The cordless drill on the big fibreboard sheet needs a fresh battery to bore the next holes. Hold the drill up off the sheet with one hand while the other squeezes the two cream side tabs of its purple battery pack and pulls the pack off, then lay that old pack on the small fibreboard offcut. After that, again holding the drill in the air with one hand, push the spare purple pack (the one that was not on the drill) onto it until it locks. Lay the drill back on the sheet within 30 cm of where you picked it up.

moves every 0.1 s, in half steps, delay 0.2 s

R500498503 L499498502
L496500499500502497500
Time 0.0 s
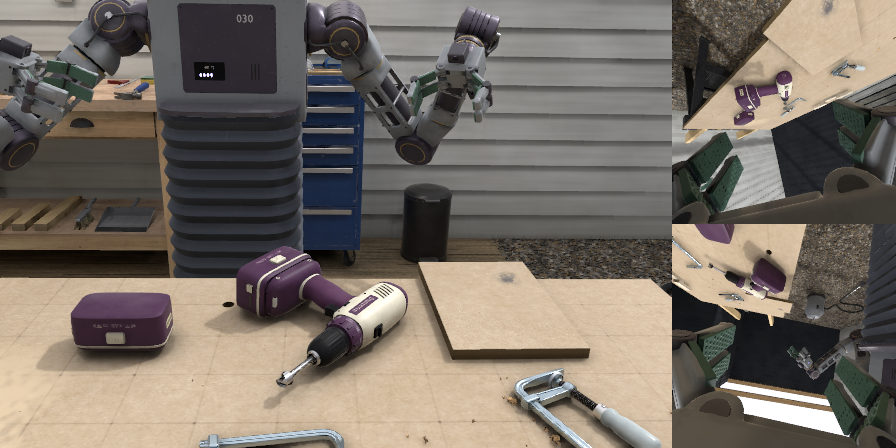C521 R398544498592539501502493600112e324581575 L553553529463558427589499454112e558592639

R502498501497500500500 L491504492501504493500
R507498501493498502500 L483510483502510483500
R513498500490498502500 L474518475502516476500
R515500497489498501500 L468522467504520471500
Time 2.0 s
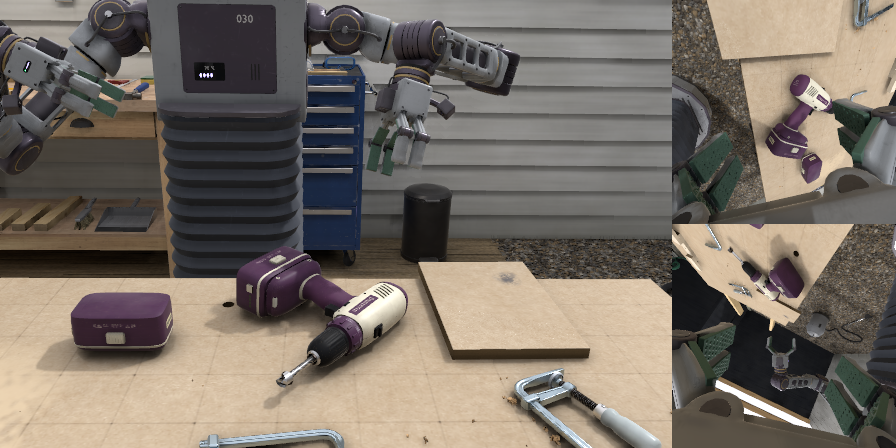C521 R410546495590544495495521598112e328582571 L528574500480588457528463411112e593544608

R503500503496500502500 L487504491502510494500e480542462
R504498501494500500500 L483506486502512491500e475548455
R508498499493498502500 L477514478505518488500
R511498499492498501500 L471516472506524484500
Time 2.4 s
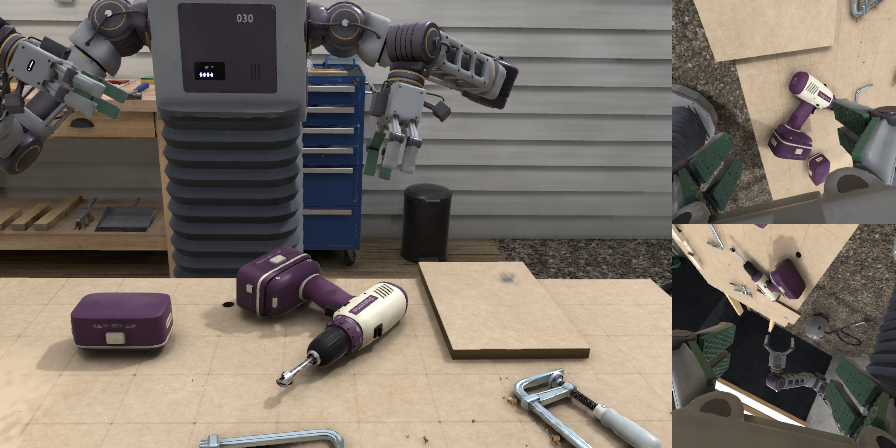C521 R411546495589545494494524597112e328582571 L526575497481590460520464409112e590550601

R514500499490498502500 L468520467509526481500
R516500500489498504500 L465522464510530479500
R516498500489496504500 L462522462511532481500
R514498499487496502500 L462524462511532481500
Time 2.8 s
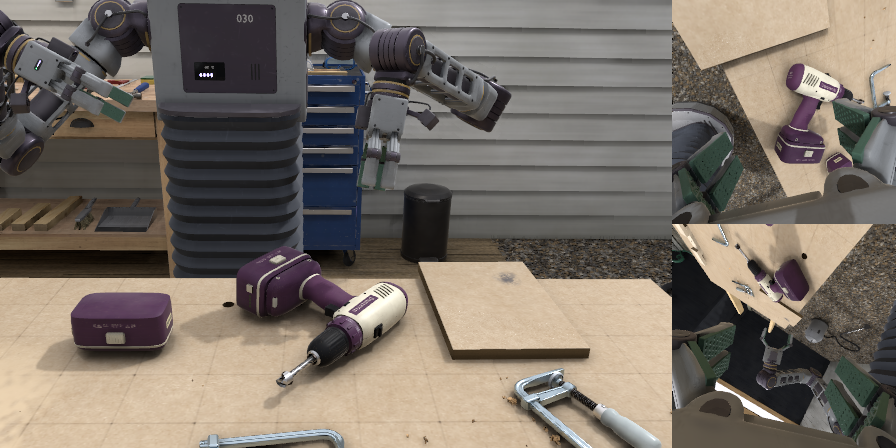C521 R414547494588546492493530595112e329582570 L520580490486594469500469405112e583559588

R515500497487498502500 L462524462510532482500
R517500499489498504500 L463524463512532484462
R517498502489496504500 L463524463513534485500
R516498500487496502500 L463524460512534486500
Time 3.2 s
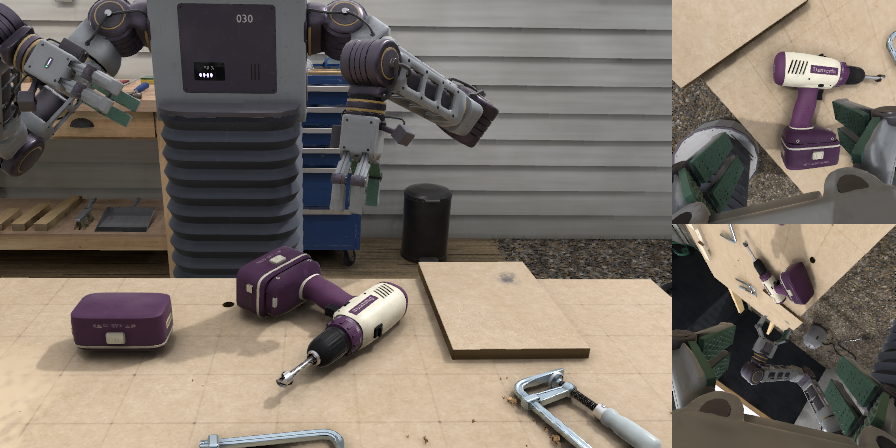C521 R418547493587548490490538592112e330582568 L512586481493598481473479406112e572563571

R517500499489498504500 L463524460513532488500
R517500499489498504500 L465522464513532488500
R513498498490498502500e513504490 L471518470511528491500
R510498501493498502500 L477514478508522494500
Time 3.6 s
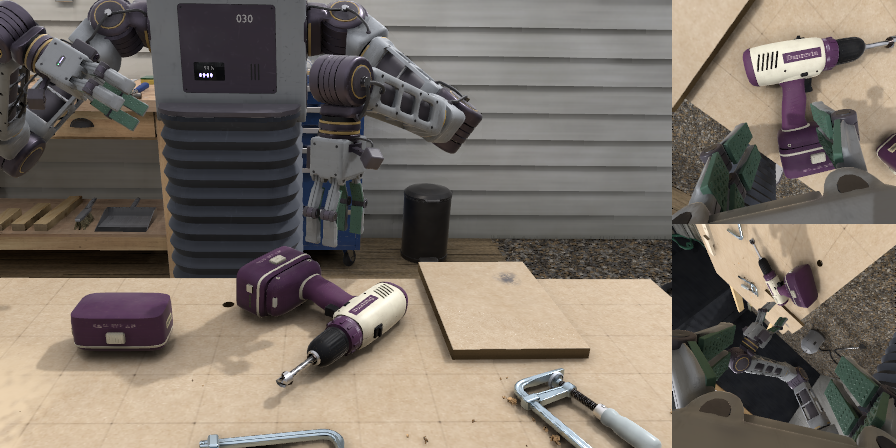C521 R422548492586549489486545588112e331582567 L504593472499600493449494414074e561563557

R506498502496498502500 L485506487505512497500
L494502495501506498500
R502498504 L500498500
hold
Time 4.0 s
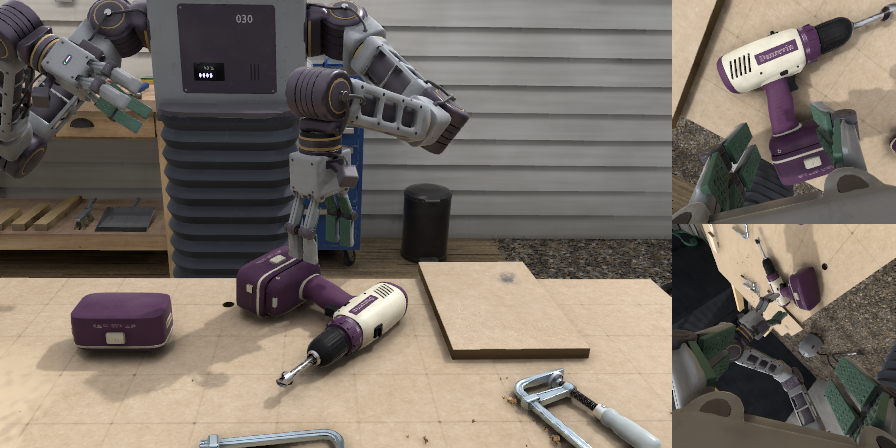C521 R423548492586550488484549586112e333582566 L500596468503600500437501422074e552561550

hold
hold
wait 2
R500494503 L502494504
R499494504
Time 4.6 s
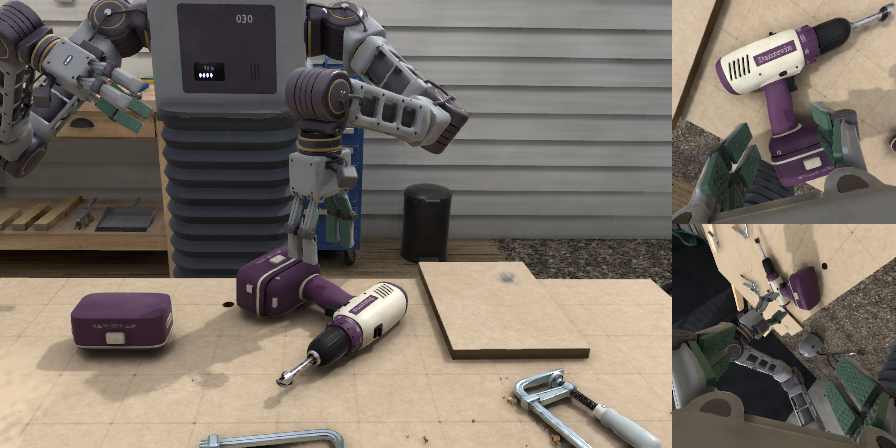C521 R423548492586550488484548586112e333582566 L500596467503600499437501423074e552561550

hold
hold
hold
L500508503
L503524503500498500500
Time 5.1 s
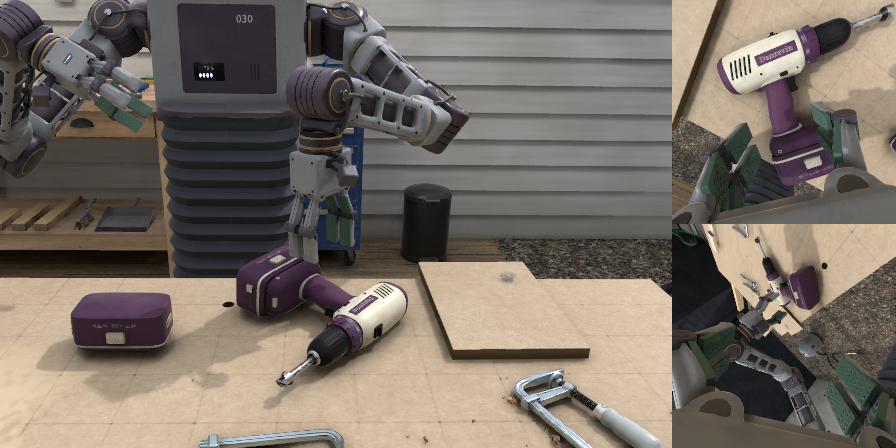C521 R423548492586550488484548586112e333582566 L500595468503600499437501423074e552561550

L507544504
L507558504500498500500
L505564504
L500560503500498500500
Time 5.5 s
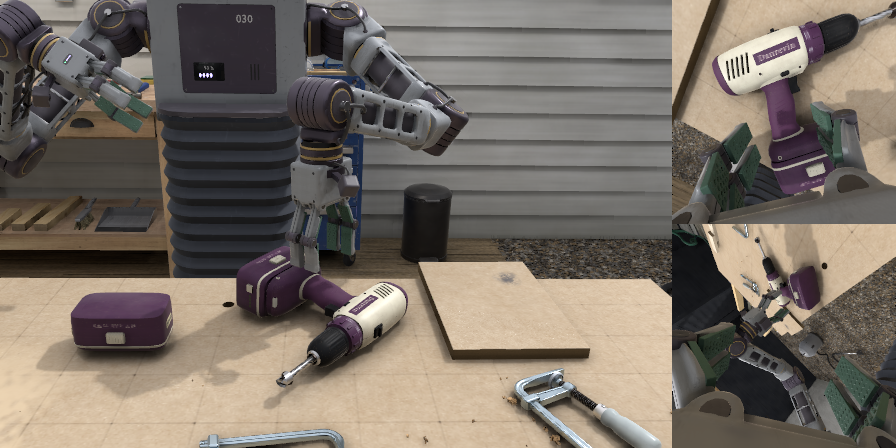C521 R423548492586550488484548586112e333582566 L501601468503600499437501422074e552563551

L499552502
L500544503e495510503
L500536503e496506502
L502526501e494504500
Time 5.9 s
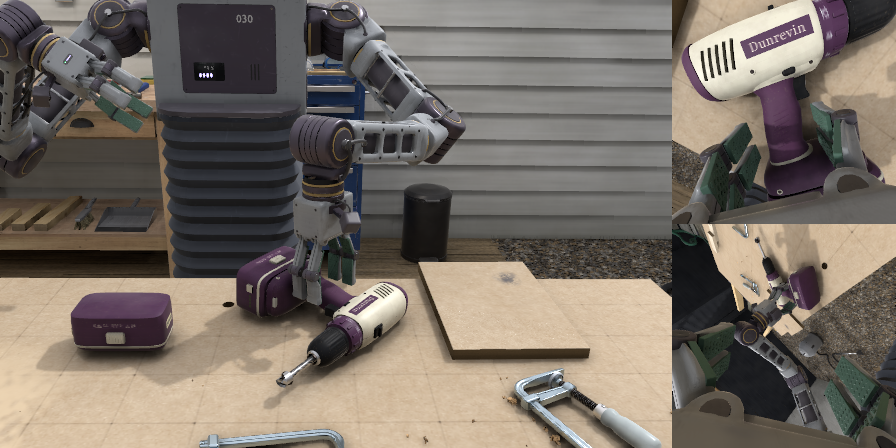C521 R423548492586550488484548586112e333582566 L501614468503600500438502421074e552568553

L500516503
L499508502
hold
hold
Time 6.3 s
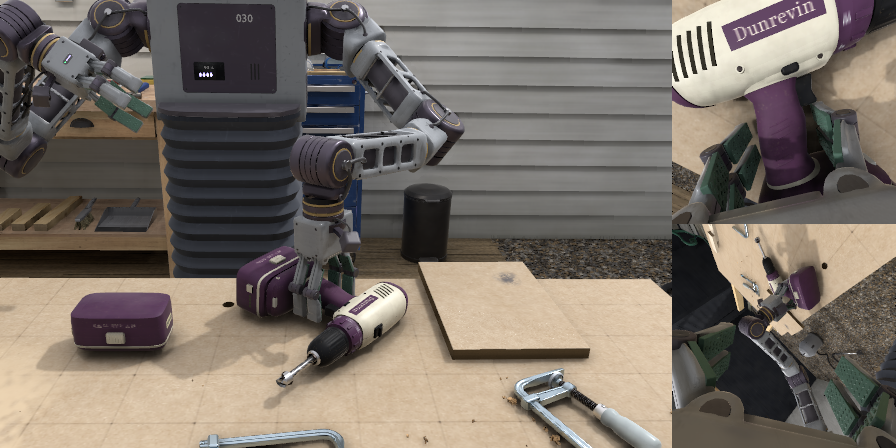C521 R423548492586550488484548586112e333582566 L502621468503600500438502421074e552569554

L500496503500500500460
L500496503500500500460
L500496503500500500460
L502496501500500500460
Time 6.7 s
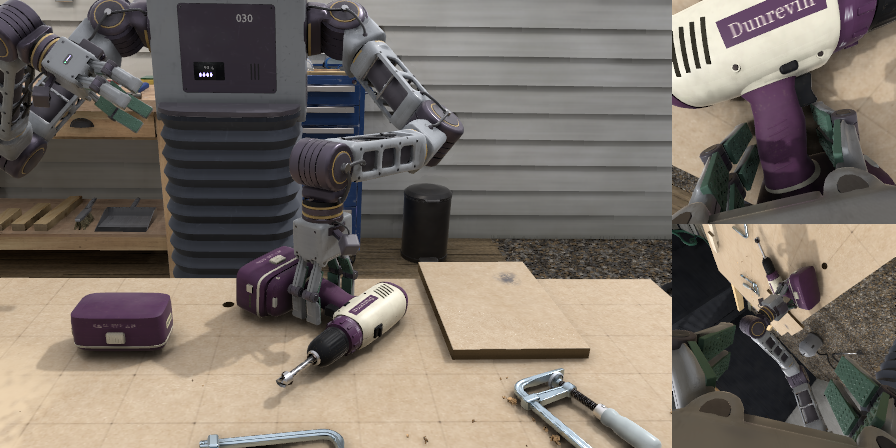C521 R423548492586550488484548586112e333582566 L501622468503600500438502421073e551569554

L500496503500500500490
L499496502500502500490
L499496502500502500490
hold
hold
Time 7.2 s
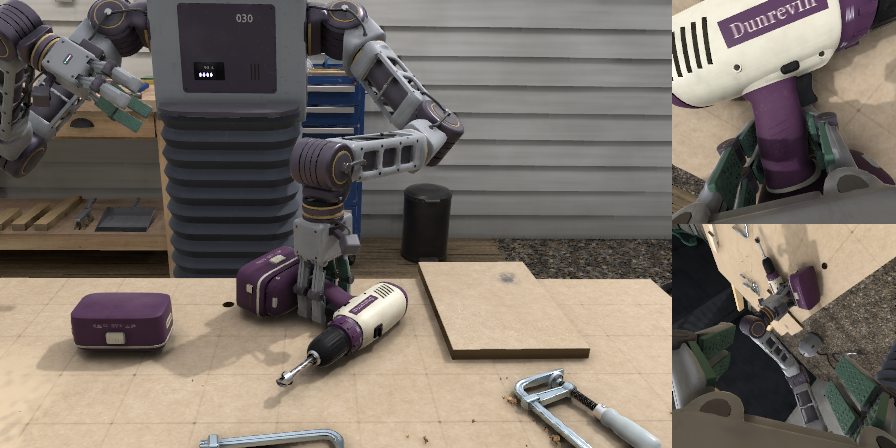C521 R423548492586550488484548586112e333582566 L501622468503600500438502421051e551569554

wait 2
R510496501493498502500 L499490502503500505500
R520494499488496505500 L499480502506500511500
R532492496479494509500 L499464502511500518500
R542492494471492509500 L500446503516500524500
R549496495467488511500 L500428500515498526460
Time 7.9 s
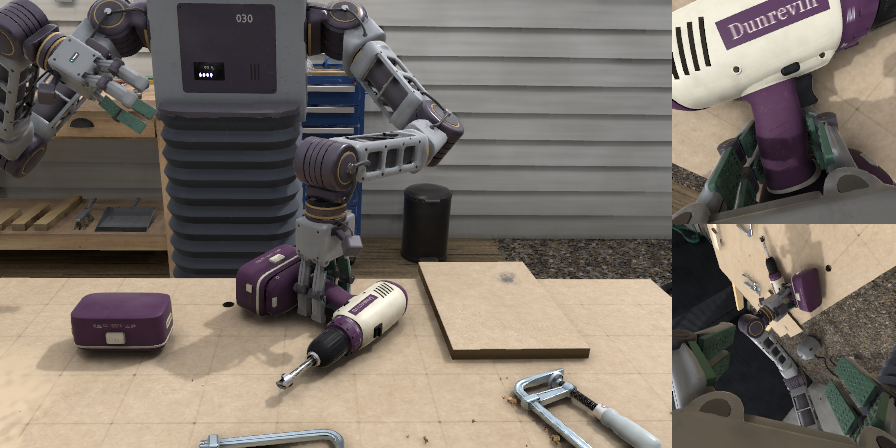C521 R426548491585551486481553583112e334581564 L501621468499600503438502421049e551569554

R552498495464488514500 L498418499512498523490
R552500492466488515500 L490408499506502521490
R552502489466488515500e533492468 L480390501501504520490
R553506490466488515500 L465386504495506522500e500478487
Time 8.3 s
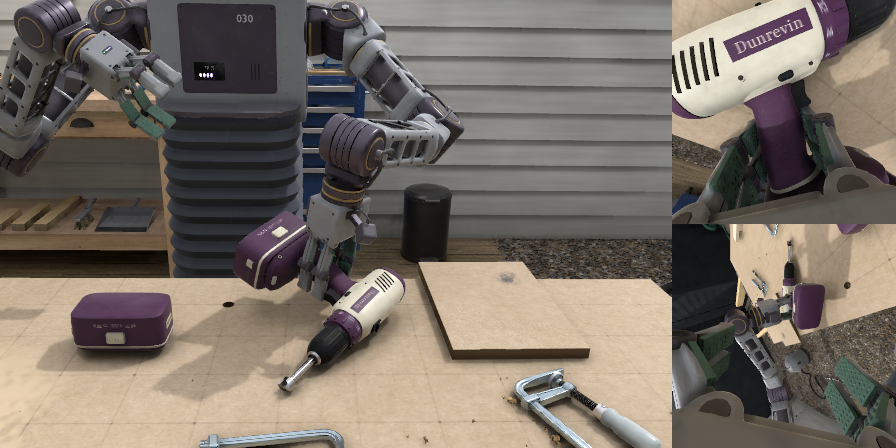C521 R437548489581555481469569565112e337579559 L501609468482597515438500422046e550566552

R552508492466486515500 L452394506489508525500e512470489
R551510493467486517500 L448414508488510524500e511474494
R546512492470488516500 L455430506487508521500e501488496
R539512494477490512500 L470454504491504516500e497498497
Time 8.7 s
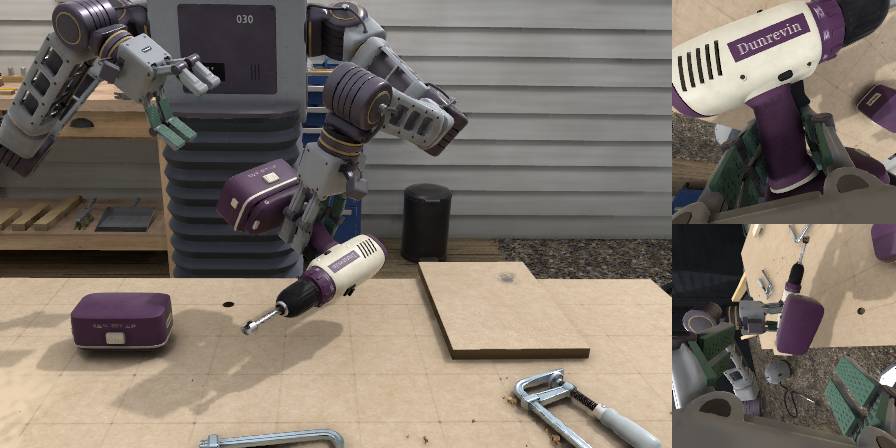C521 R449550486577559475454578543112e344577553 L493590469468594514435489425046e551562549

R527510497482492508500 L485474503495502509500e497502500
R513504500490496505500 Le497498497
R503498503 L497482503496500505500
hold
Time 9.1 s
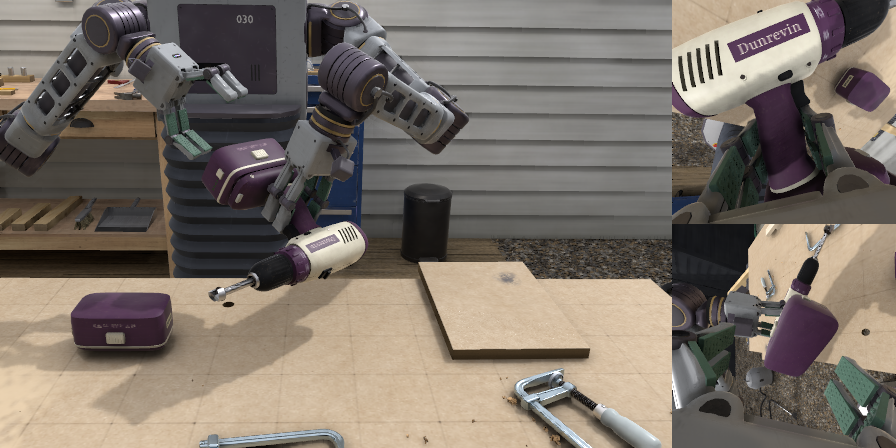C521 R457553484573561471445579527112e348576549 L488584469461591511434481428046e552561549

L499484504496500505500
R497496503 L499486502
hold
hold
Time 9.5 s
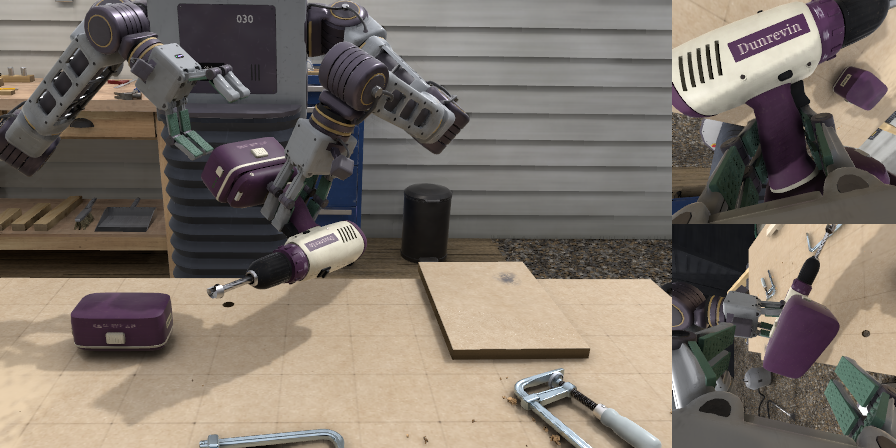C521 R457553484573562470445579527112e348575549 L487584469460591511434480428046e552561549

L500486503495500503500
R498494506
hold
hold
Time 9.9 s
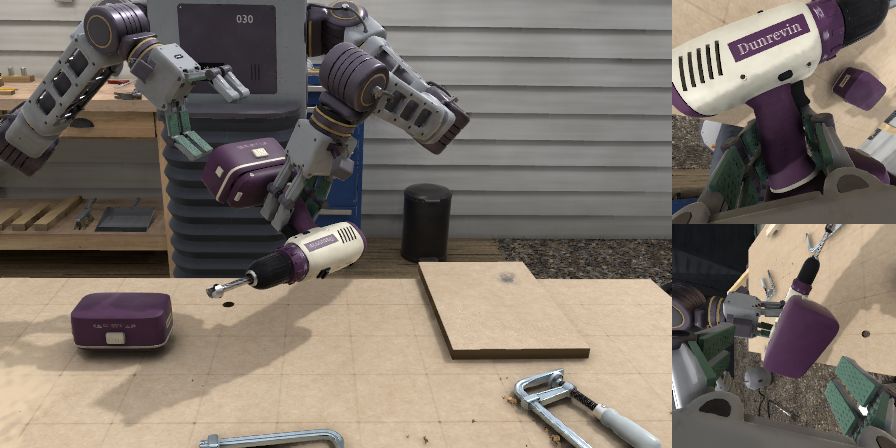C521 R457553483573562471445579527112e348575549 L487584469460591510434479428046e552561549

hold
R494506500501500496492
R494516498503500490500
R498530493507502485500
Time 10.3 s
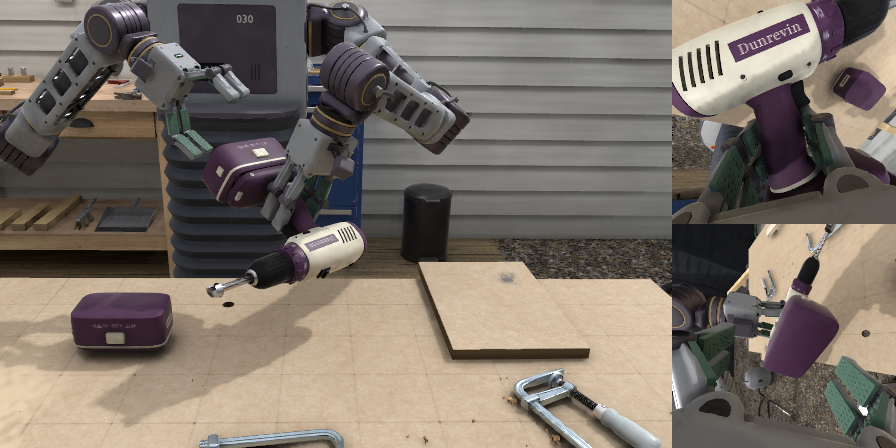C521 R457553484573561471445579527112e348575549 L488584469460591510434479428046e552561550

R505540488509502484500
R520542486506500487500
R533536486505500491500
R542530488
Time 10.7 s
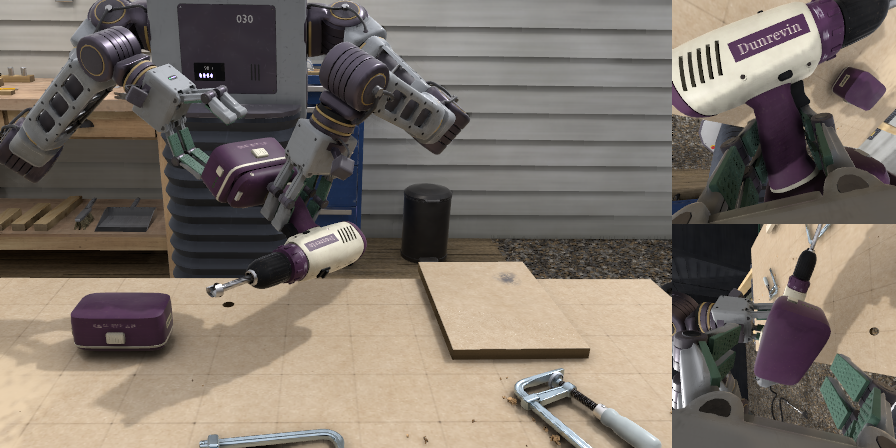C521 R457561481579555473453583532104e347580553 L487584469460591510434479428046e552561550

R539524491
R534518495
R522512496
R514506499
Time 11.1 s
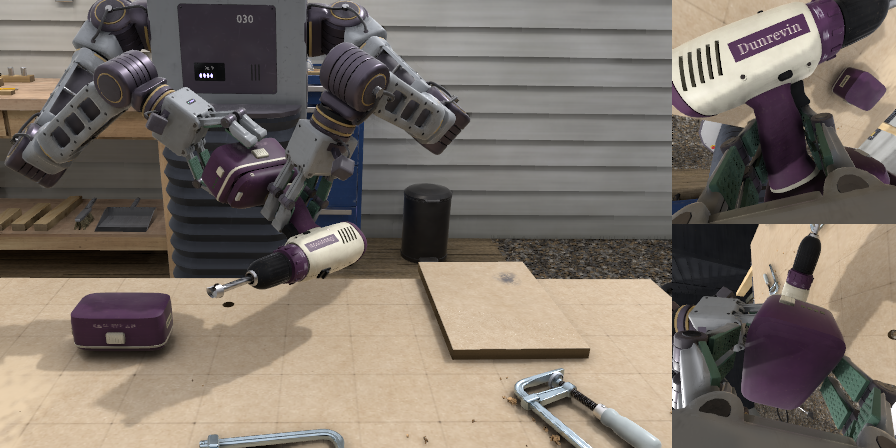C521 R466568478580554474455583533104e353583553 L488584469460591510434479428046e552561550

R506502500e516506500
Re513504500
R499496504
R499496504
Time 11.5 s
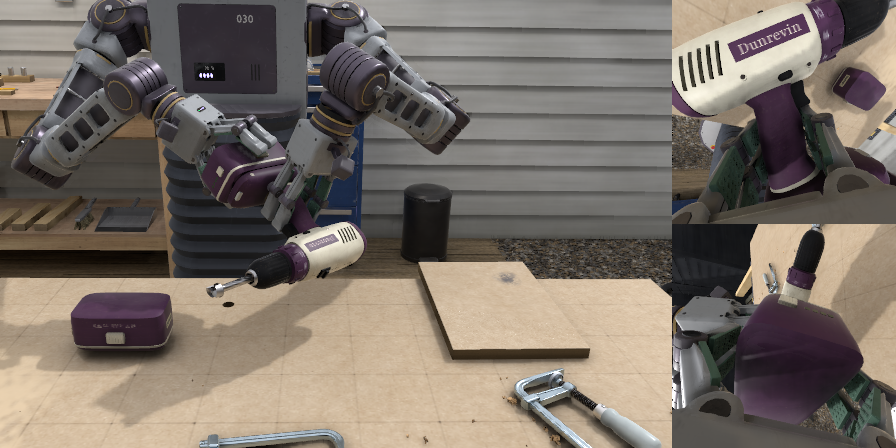C521 R469570477580554474455583533104e356584552 L488584469460591510434479428046e552561550

R499496504498500499460
R497496503500500500460
R497496503500500500460
R497496503500500500460
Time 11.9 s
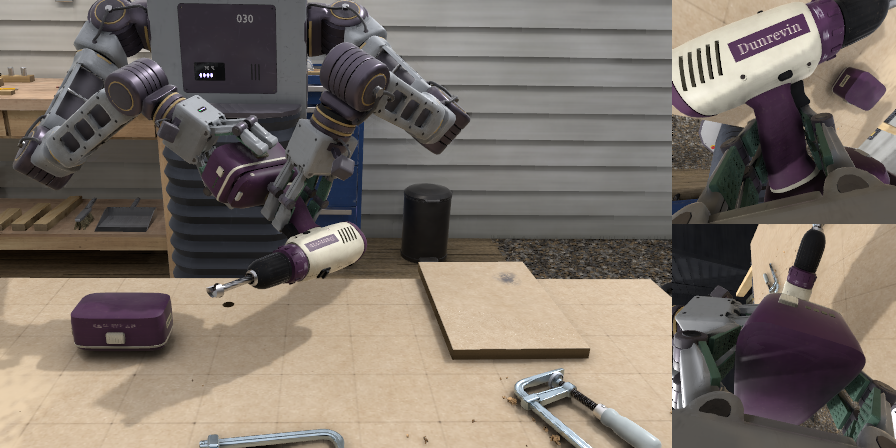C521 R470570477581553474456583533101e357584553 L488584469460591510434479428046e552561550

R499496504498500499490
R499496504498500499490
R499496504500500500490
hold
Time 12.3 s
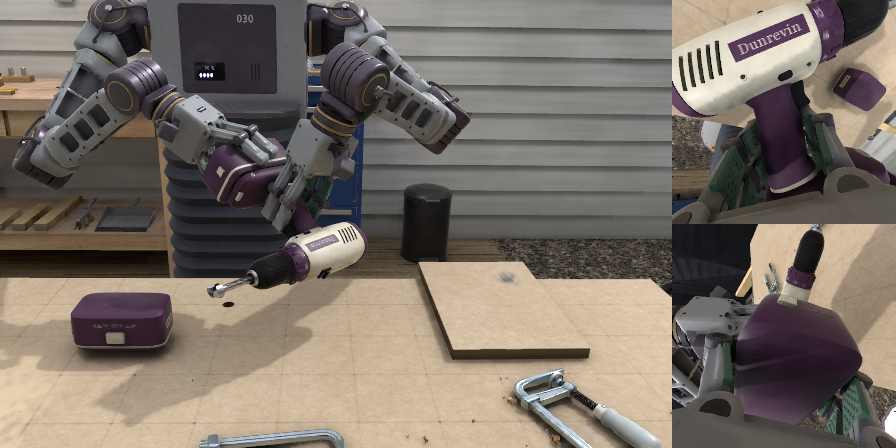C521 R469570477580553474456583533079e357584553 L488584469460591510434479428046e552561550

hold
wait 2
R498494506
R492492509
R488486514
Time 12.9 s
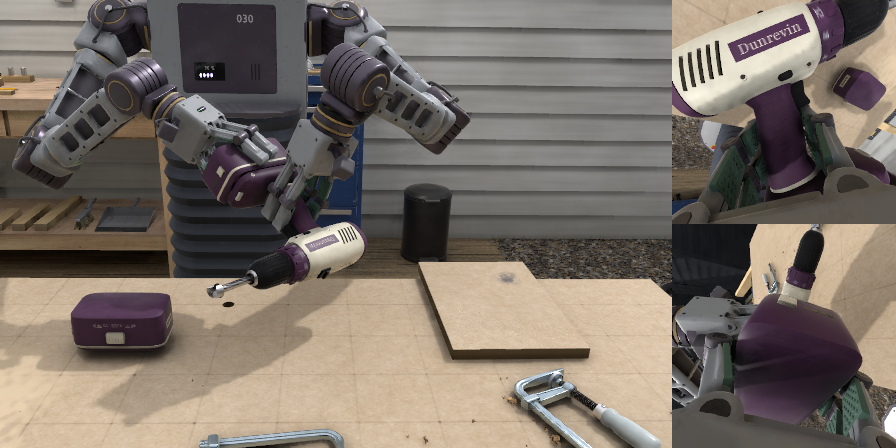C521 R469570477580554474455583533079e357584553 L488584469460591510434479428046e552561550

R484482518
R479478521
R476474524
R474470527
